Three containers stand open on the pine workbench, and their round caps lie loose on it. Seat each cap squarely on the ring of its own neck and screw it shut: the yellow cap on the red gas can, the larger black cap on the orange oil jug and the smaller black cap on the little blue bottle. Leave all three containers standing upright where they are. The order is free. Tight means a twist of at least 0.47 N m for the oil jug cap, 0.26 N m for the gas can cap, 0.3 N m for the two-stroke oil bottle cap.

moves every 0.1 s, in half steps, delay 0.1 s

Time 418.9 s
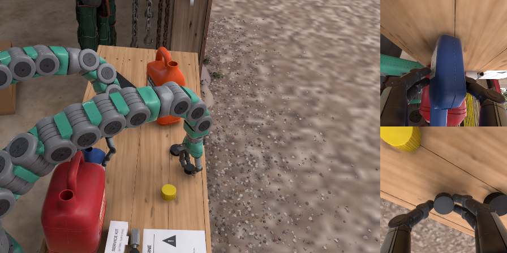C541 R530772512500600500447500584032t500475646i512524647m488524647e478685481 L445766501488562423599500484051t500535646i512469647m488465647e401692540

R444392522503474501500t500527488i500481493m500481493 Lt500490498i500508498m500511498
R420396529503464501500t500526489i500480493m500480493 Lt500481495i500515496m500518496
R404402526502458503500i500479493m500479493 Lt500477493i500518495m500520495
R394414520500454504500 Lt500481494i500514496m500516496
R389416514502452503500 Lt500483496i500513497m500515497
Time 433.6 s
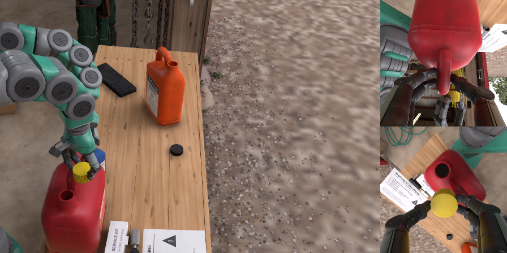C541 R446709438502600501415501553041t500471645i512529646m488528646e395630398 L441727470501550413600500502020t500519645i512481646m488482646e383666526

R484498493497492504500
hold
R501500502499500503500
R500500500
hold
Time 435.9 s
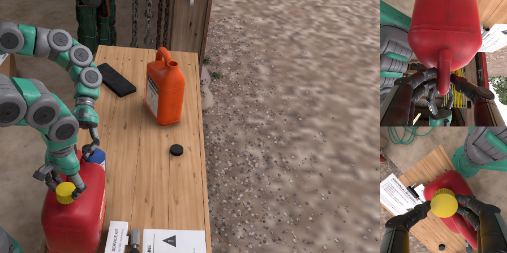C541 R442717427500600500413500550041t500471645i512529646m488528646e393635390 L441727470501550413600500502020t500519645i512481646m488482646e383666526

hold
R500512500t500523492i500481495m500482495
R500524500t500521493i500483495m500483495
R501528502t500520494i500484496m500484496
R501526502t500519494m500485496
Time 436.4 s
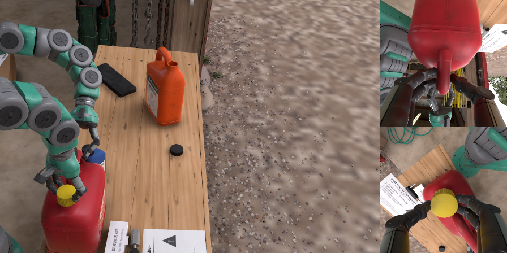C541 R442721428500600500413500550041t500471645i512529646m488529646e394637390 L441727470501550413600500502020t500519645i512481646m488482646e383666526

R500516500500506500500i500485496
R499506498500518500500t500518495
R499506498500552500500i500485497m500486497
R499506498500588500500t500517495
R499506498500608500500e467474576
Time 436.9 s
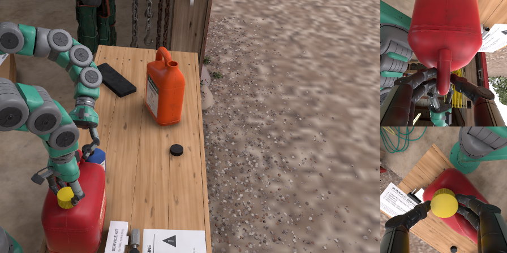C541 R442723427500600500436500577041t500471645i512530646m488529646e390634396 L441727470501550413600500502020t500519645i512481646m488482646e383666526

R497506499500612500500e469478584
R497504499500612500500i500485497e473484584
R499504498500610500500e480490582
R499504498500612500500
R498504501500612500500
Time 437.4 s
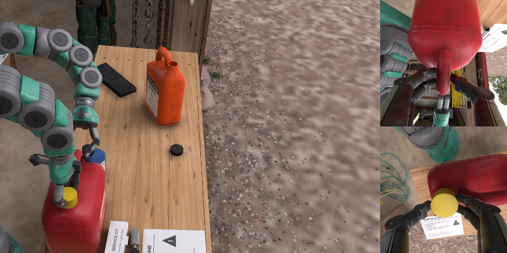C541 R442723427501600500540500592041t500471645i512530646m488529646e383630417 L441727470501550413600500502020t500519645i512481646m488482646e383666526

R498504501501612502500
R500504500501612502500
R500504500500612500500e501520589
R498504501500610500500e504526589
R498504501501610502500
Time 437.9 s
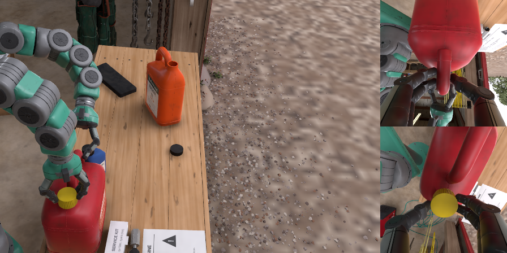C541 R442723427501600500599499516041t500471645i512530646m488529646e382634439 L441727470501550413600500502020t500519645i512481646m488482646e383666526

R498504501501612502500
R500504500500612500500
R500504500500612500500e524548576
R500504500501612502500e533552571
R500504500501612502500e537554562
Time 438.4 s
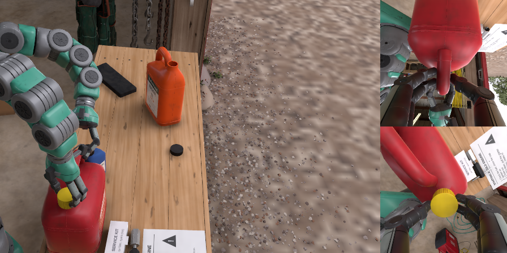C541 R441723428501600500566499425041t500470645i512529646m488529646e386645458 L441727470501550413600500502020t500519645i512481646m488482646e383666526

R501504502501610502500e528538537
R501504502501608502500e513516516
R500504500501606502500e505504502
R500504500500604500500e502500499
R500504500500590500500e496494493
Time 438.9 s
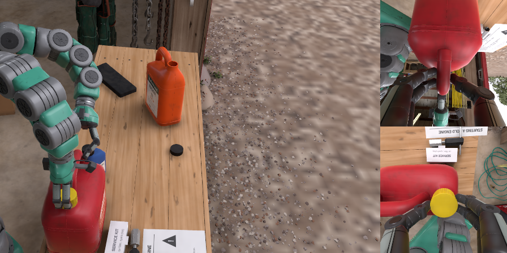C541 R442723428500600500477500403041t500470645i512529646m488528646e390650463 L441727470501550413600500502020t500519645i512481646m488482646e383666526

R500504500500572500500e494490490
R500504500500562500500e496490489
R500504500500558500500e494492490
R500502500500540500500e498494492
R500502500500520500500
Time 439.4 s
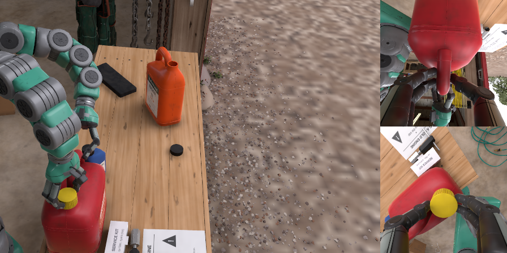C541 R442723428500600500437500422041t500470645i512528646m488529647e389647461 L441727470501550413600500502020t500519645i512481646m488482646e383666526

Ri500488497
hold
hold
R499502503502516499500
R501502502502532499500e500498496
R501502502500530500500e498494492
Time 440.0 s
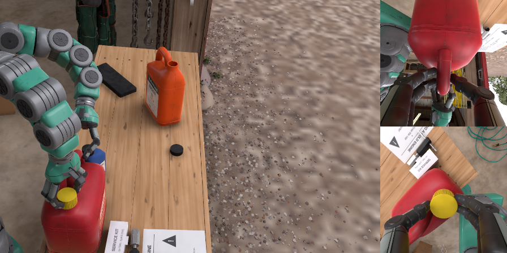C541 R442723427500600500429500429041t500470645i512527646m488530647e389647461 L441727470501550413600500502020t500519645i512481646m488482646e383666526

hold
R499502503
hold
Rt500514497i500491498m500486497 Lt500489496i500509497m500509497
Rt500506499i500496499m500494499 Lt500495499i500504499m500504499
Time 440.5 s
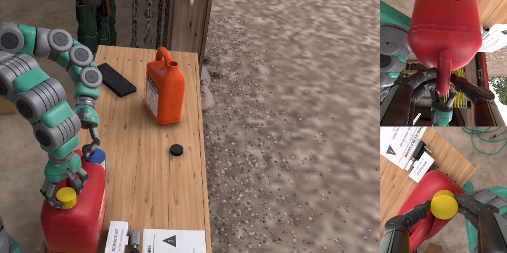C541 R442723427500600499426500433041t500471645i512527646m488530647e388647460 L441727470501550413600500502020t500519645i512481646m488482646e383666526

R501500502t500499500i500501500m500501500 Lt500501500i500499500m500499500
Rt500499500i500501500m500501500 L500500500
R501498502t500498500i500502500m500501500 L499498503t500501500i500498500m500498500
R502474503t500498500i500502500m500502500 L500488521t500502500i500498500m500498500
R505446509501496502500t500495500i500505500m500504500e492458477 L503476542t500504500i500495500m500495500
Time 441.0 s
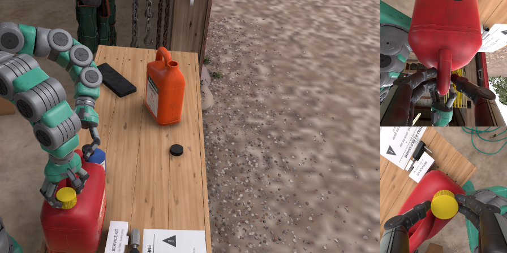C541 R442721428500600499425500434046t500468645i512531646m488533647e388646460 L441726471501550413600500502025t500522646i512479646m488479647e382666527

R537438525499470503500t500490500i500512500m500510500e512444464 L517480568505494497500t500511500i500490500m500490500
R574450543497440504500t500490500i500512500 L536492590514486492500t500511500i500490500m500489500
R599470559497426502500t500492500i500509500 L548502599520480487500i500492500
R605486570499424498500 L553512599523476485500
R603500578503430496500i500501500 L556514600526474485500
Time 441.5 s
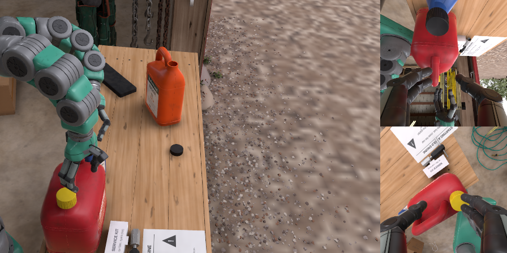C541 R458710438498600496458496409067t500458645i512542646m488542647e400635454 L449724491513558420599493511047t500533646i512469646m488469647e380664535

R599508582504436495500 L554510601528474484500
R590516587505440493500 L552506602527476483500
R586522592507444492500 L549504601527476483500
R581528599508450493500 L546502603528476484500
R577532601510454492500 L544496604530476483500
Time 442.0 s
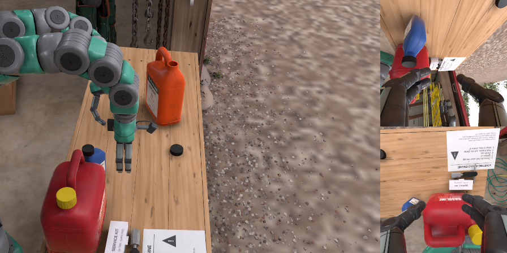C541 R482713460503600499512499401069t500457645i512543646m488543647e420637455 L463726518537571441593475528049t500533646i512468646m488468647e379662539

R571538602510456492500 L541490606529476482500
R565540604510458492500 L537484608529476482500
R558546605507460492500 L533482608529478482500
R557552606507462492500 L533476608530478483500
R550554607509466491500 L527472606530478483500
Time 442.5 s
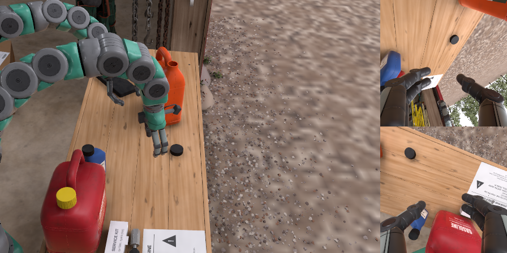C541 R501724491507600507551502414069t500457645i512543646m488543647e438646463 L473722550558576471580452536049t500533646i512468646m488468647e377661541

R547562604510468492500 L526468604529480482500
R541566606508468493500 L520464606529480482500
R537572603506470494500 L519460604530480483500
R531576602507472492500e547574543 L515454601530482483500
R529580601506474490500 L515450601531482482500
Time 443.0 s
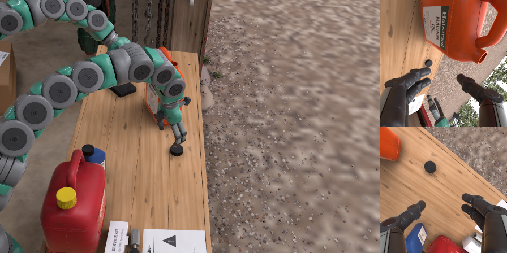C541 R510739515508599512571503429069t500457645i512543646m488543647e453662474 L479713575570571498567435534049t500533646i512468646m488468647e375660544

R525590594505476493500 L513448598530482481500
R517594589503478494500 L514446595529484482500
R511592565503484494500 L523468574523488487500
R506584536503490496500 L534496549516492491500
R505554513 L531510522
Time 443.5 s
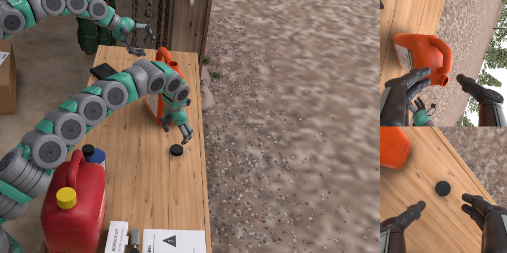C541 R515762536511598515582500443069t500457645i512543646m488543647e463682483 L483702599577560522555420525049t500533646i512468646m488468647e378663548

R500524504 L514506508503498496500
R498506501
R498502501502500499500
hold
hold
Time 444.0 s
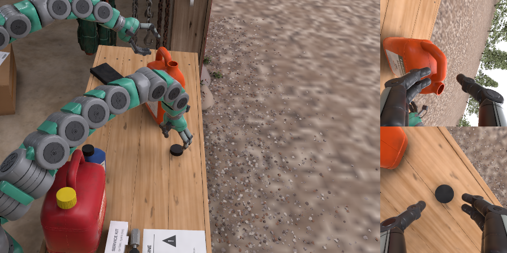C541 R516767537511598516583500444069t500457645i512543646m488543647e463683483 L486703600578558524553419524049t500533646i512468646m488468647e379664548

hold
R503522505t500504500i500496500m500496499 L528524509
R505544509t500505500m500497499 L554546518500498500500
R505554509t500502500i500498500m500498500e514538504 L558552518
R504548507t500503500i500497500m500497500 L545540514
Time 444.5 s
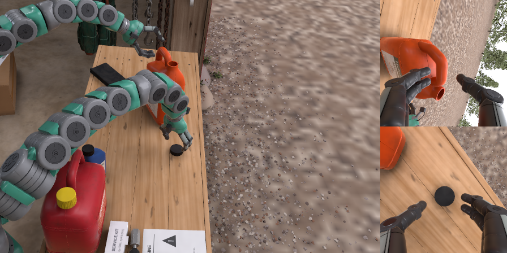C541 R516774538511598516583500444062t500460645i512540646m488540646e465688485 L494710603577559524554419525049t500533646i512468646m488468647e388674551

R505538504t500500501i500499500m500498500 L523522508
R505528504 L509510504
Rt500499500
R501504502
hold
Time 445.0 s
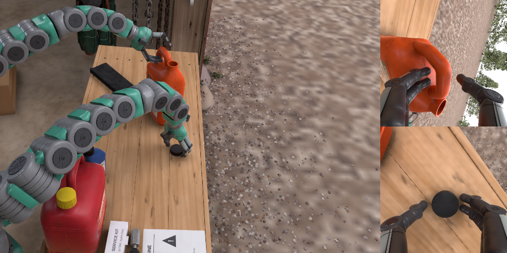C541 R517780539511598516583500444061t500460646i512539646m488538646e466692485 L497713604578558525553419525049t500533646i512468646m488468647e391678552

R500500500
Rt500503500i500497500m500497501 Lt500497500i500502500m500503500
Rt500505500i500495500m500495500 L498498501t500491500i500508500m500508500
R500502500 Lt500488500i500512500m500512500
Rt500505500i500495500m500495500 L500500500t500488500i500512500m500512500
Rt500505500i500495500m500495500 Lt500495500i500506500m500505500
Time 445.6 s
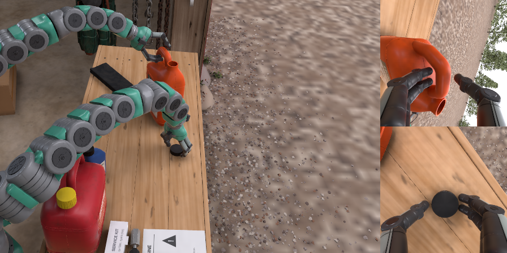C541 R517780539511598516583500444053t500465645i512534646m488536646e466692485 L497713604578558525553419525029t500523646i512477647m488477647e391677552

Rt500505500i500495500 Lt500498500i500501500m500501500
R500498500t500505500i500495500m500495500 Lt500491497i500507498m500507498
R500482500t500500501i500500501 Lt500482492i500514495m500515495
R500458500t500499500i500501500m500495500 Lt500475488i500520492m500520492
R499434498500498500500t500506499i500496499m500497500 Lt500479490i500517493m500518493
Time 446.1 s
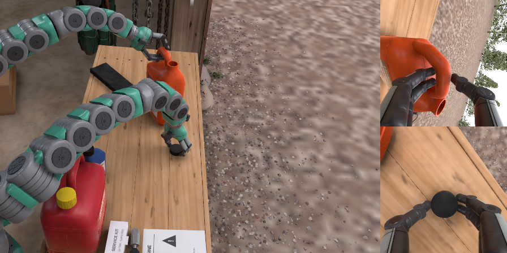C541 R517776539511598517583500444047t500467646i512532647m488531646e466690485 L497713604578558525553419525024t500520645i512479646m488479646e391678552

R495418496499496498500t500517495i500488497m500491498e493460488 Lt500483493i500514495m500515495
R490412494496492497500t500526491i500481495m500484496 L500496500i500514496
R487412493495488496500t500527490i500479494m500481494 L499492498
R480410493495486496500i500478494m500479494 L494490494500502500500
R475410491495484496500 L489490488502506499500t500481492i500517494m500517494
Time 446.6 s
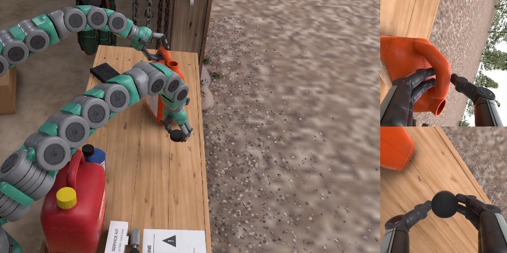C541 R515756538513598515586496450042t500471645i512530646m488531646e460677482 L497713604577558524553419525024t500519645i512478646m488478647e391677552

R467412491495482496500e473454488 L480492477502510499500t500479491i500519493m500520493
R463416491495482498500i500479494 L473494467500516500500t500477489i500522492m500522491
R459418493496480497500 L463494454498520501500
R455418493497480499500 L458494445500524500500t500478490m500521492
R450420496500478500500 L453498441501526502500
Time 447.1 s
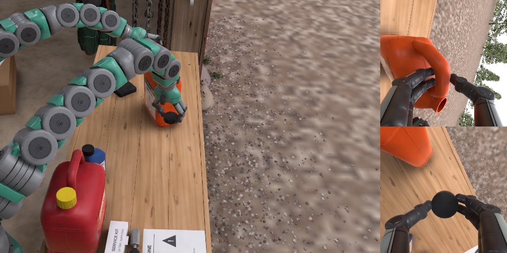C541 R506732535515598515593491465042t500471645i512530646m488531646e451664479 L491711596581557515555418518023t500518644i512478646m488479647e381668550

R449422499500476500500 L454498438499528503500
R445424501500472500500e474462482 L457500439499528503500
R445428503501470502500 L458500441499528503500
R447432507502468503500 L465500449500524504500
R449438508500466504500e492466490 L470502459502520503500
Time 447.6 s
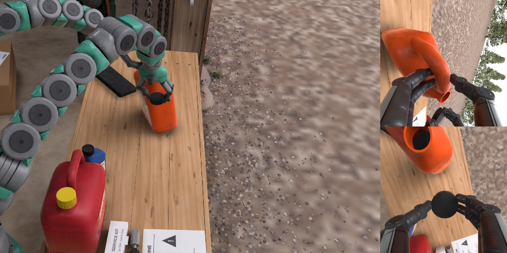C541 R492712536512597519599490488042t500471645i512530646m488531646e442653475 L479711580582557497557418505023t500518644i512477647m488480647e368662549

R458450512500462504500e503474496 L478502469501516502500t500480491m500518493
R465462515501462506500e519488501 L487504480501510502500
R475478512500464509500e529498502 L497506490501506502500
R482490512499466507500e528502509 L501508497
R490498506498478505500e520504507 L503510501
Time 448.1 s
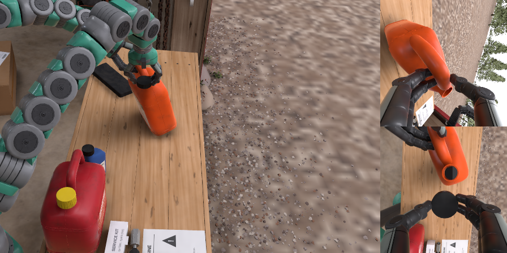C541 R481702539499597522597495524042t500471645i512530646m488531646e445649475 L475711574582557489557418500023t500519644i512477647m488481646e365660549

hold
L504508500502502503500
Lt500478490
hold
hold
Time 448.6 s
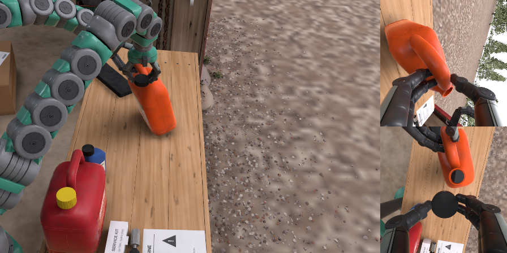C541 R481702539497598522596497527042t500471645i512530646m488531646e446649476 L475711574581557489558418500023t500519644i512477647m488482646e365660549

L504502503501498502500
L505498504501496502500
L510498510503492501500t500478491i500523490
L516498516503488501500
L521498521503482501500
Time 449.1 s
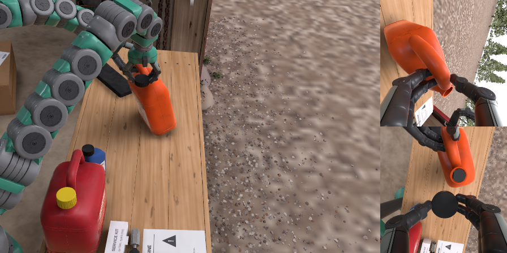C541 R481702539497598522596497527042t500471645i512530646m488531646e446649476 L477711576582557494558418504023t500519644i512477647m488481646e366660548

L524498523503478501500
L530498525503476501500
L531500526503474501500
L532500525503472501500
L532500525503472501500t500476489i500522491m500514495
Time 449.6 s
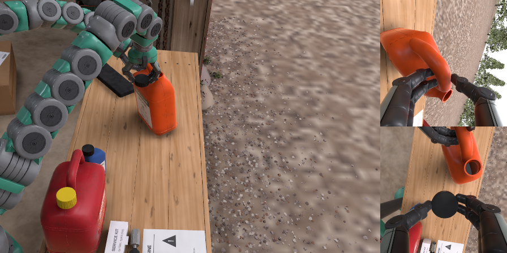C541 R481702539497598522596497527042t500471645i512530646m488531646e446649476 L484712583580558511556419516023t500521645i512478646m488483645e374661543

L533500523503474498500
L530502520503476498500
L524502514502478499500
L525502511502482499500t500477490i500525490
L520502507502488499500
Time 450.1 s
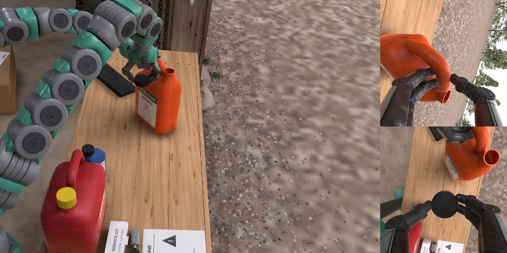C541 R481702539497598522596497527042t500471645i512530646m488531646e446649476 L490712587577558526553419526022t500519645i512478647m488483645e383664537

L515502506502492499500
hold
Li500522491m500513497
hold
hold
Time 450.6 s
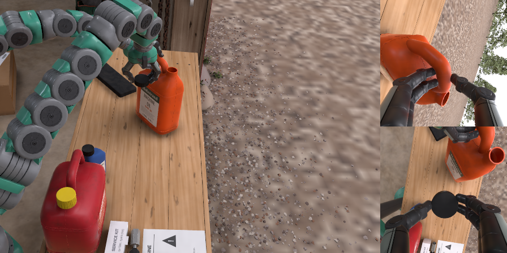C541 R481702539497598522596497527042t500471645i512530646m488531646e446649476 L492712588576558529551419528022t500520645i512479646m488483644e384665537

L499506498t500487495i500511496m500507498
L493504495t500501500i500501500m500501500
L489502492501496497500i500499500m500499500
L492500493502496495500t500501500i500498500m500499500
L497504499501494486500t500502500i500498500m500499500
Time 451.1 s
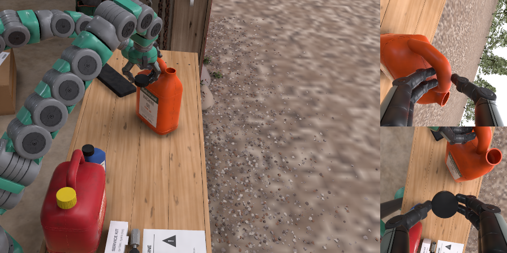C541 R481702539497598522596497527042t500471645i512530646m488531646e447649476 L490712587577557530549418528026t500522645i512477647m488481645e382663534

L505508504502490478500t500503500i500498500m500499500
L507506505502490478500t500503500i500498500m500498500
L506506503501492486500m500500499
L503500501502496492500
L501500502
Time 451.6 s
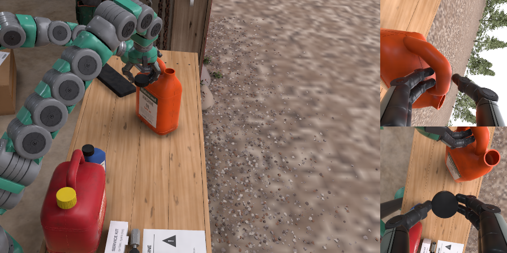C541 R481702539497598522596497527042t500471645i512530646m488531646e447649476 L491713587582545535535411530032t500525645i512474647m488477645e381664533

R500500500 L500500500
hold
Lt500498501i500504500m500497502
Lt500496501i500506500
L500498500
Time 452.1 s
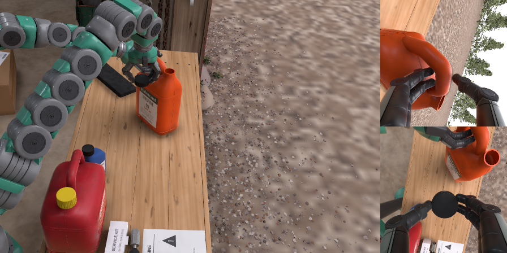C541 R481702539497598522596497527042t500471645i512530646m488531646e446649476 L491713587582544536534411529032t500524646i512476647m488476646e381664533

Lt500494500i500506500
Lt500498499i500501499m500501500
Lt500493497i500506498m500506499
Lt500485493i500513495m500513496
Rt500525492 L500496500t500476489i500520493m500519494
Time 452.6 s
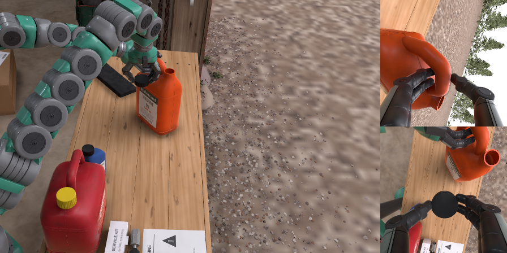C541 R481702539497598522596497527042t500471645i512530646m488531646e446649476 L491713587582544536534411530025t500519645i512479647m488476646e381664533

L501492497t500477489i500520492
L502486495t500477489i500521492m500518494
L505480493t500478490
R500500500 L506472494t500479490m500520493
L507466492t500481491i500524491
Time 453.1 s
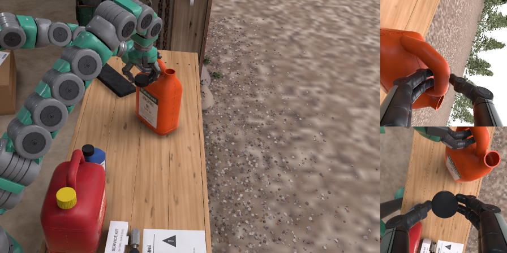C541 R481702539497598522596497527042t500471645i512530646m488531646e447649476 L492712586582545536535411530021t500514644i512477647m488474647e382664531

L497504502500500500500t500481490i500523491m500522493
hold
R500500500
Lt500480490i500520493m500519494
L501496497
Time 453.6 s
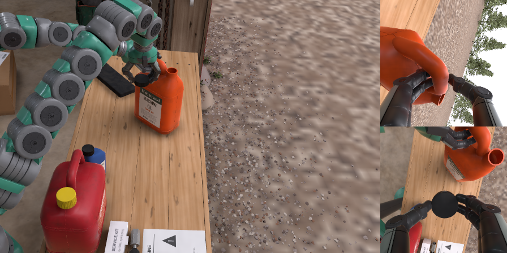C541 R481702539497598522596497527042t500471645i512530646m488531646e447649476 L492712587582545536535411530020t500513643i512479647m488475646e381664532

L499498498t500488494i500514495m500513496
L495500503t500497499i500504499m500504499
L493502504t500501500i500500499m500501500
L492504507t500502500i500499500m500499500
L490504508t500502500i500499500m500499500
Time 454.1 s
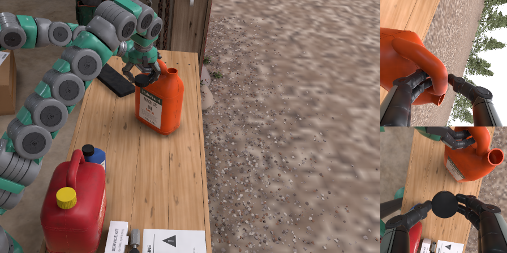C541 R481702539497598522596497527042t500471645i512530646m488531646e447649476 L491712587582544536535411530024t500515644i512476647m488473647e381664533

R500500500 L491502505t500502500i500498500m500498500
L487500501t500511501i500494499m500494500
L476492495t500518501i500488498m500487499
Rm500478493 L464484488t500522502i500483498m500484500
L454476482t500522501i500480497m500482500
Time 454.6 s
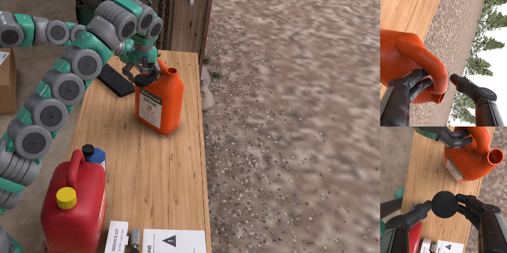C541 R481702539497598522596497527042t500471645i512530646m488531646e447649476 L487710586582544536534411530052t500531645i512463647m488462647e376661532

L450474480t500521501i500477497m500482500
L453478481t500520500i500483500m500482500
R500500500 L451484482500502504500t500518500i500486501m500482500
L442492482505512513500t500518500i500488502m500485501
L436498480511522519500t500519499i500488501m500486499
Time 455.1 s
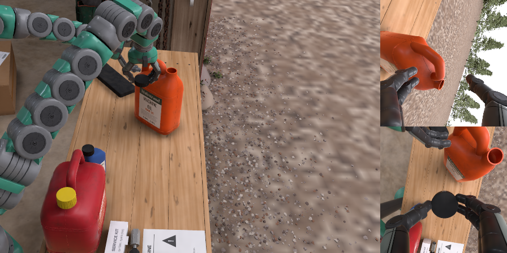C541 R481702539497598522596497527042t500471645i512530646m488530646e447649476 L475704581582544535536411528102t500558646i512439646m488438647e363652528

L446516485516532525500t500512500i500492501m500491499
L466534492519540526500i500493500
L483546498520546523500t500504500
L495552503521548518500m500499500
L499552507521548513500
